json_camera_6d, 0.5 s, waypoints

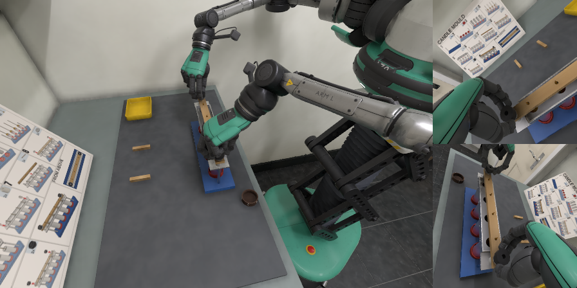R -52 -174 725, 1 70 72, -35 67 -65, 23, tips 13 28 124, 23 66 125, 6 66 125, -9 40 59, -21 40 53. L 6 19 531, 1 71 71, 99 -12 10, 22, tips 15 -27 124, 24 -65 125, 6 -65 125, -9 -40 60, -21 -39 54. Base. Camera 551, 0 -70 -71
{"right": {"position": [-0.052, -0.174, 0.725], "rotation": [0.937, 0.246, -0.249, -0.350, 0.673, -0.652], "gripper": 0.023, "thumb": [0.013, 0.028, 0.124], "index": [0.023, 0.066, 0.125], "middle": [0.006, 0.066, 0.125], "ring": [-0.009, 0.040, 0.059], "little": [-0.021, 0.040, 0.053]}, "left": {"position": [0.006, 0.019, 0.531], "rotation": [-0.156, -0.695, 0.701, 0.988, -0.120, 0.100], "gripper": 0.022, "thumb": [0.015, -0.027, 0.124], "index": [0.024, -0.065, 0.125], "middle": [0.006, -0.065, 0.125], "ring": [-0.009, -0.040, 0.060], "little": [-0.021, -0.039, 0.054]}, "base": [0.000, 0.000, 0.000]}

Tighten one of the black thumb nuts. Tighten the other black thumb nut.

{"right": {"position": [-0.051, -0.174, 0.724], "rotation": [0.331, 0.672, -0.662, -0.944, 0.237, -0.230], "gripper": 0.008, "thumb": [0.017, 0.041, 0.121], "index": [0.023, 0.062, 0.123], "middle": [0.006, 0.061, 0.122], "ring": [-0.010, 0.041, 0.057], "little": [-0.021, 0.041, 0.051]}, "left": {"position": [0.006, 0.019, 0.531], "rotation": [0.659, -0.538, 0.525, 0.752, 0.460, -0.472], "gripper": 0.008, "thumb": [0.016, -0.041, 0.120], "index": [0.023, -0.059, 0.124], "middle": [0.006, -0.060, 0.123], "ring": [-0.010, -0.042, 0.056], "little": [-0.021, -0.040, 0.052]}, "base": [0.000, 0.000, 0.000]}
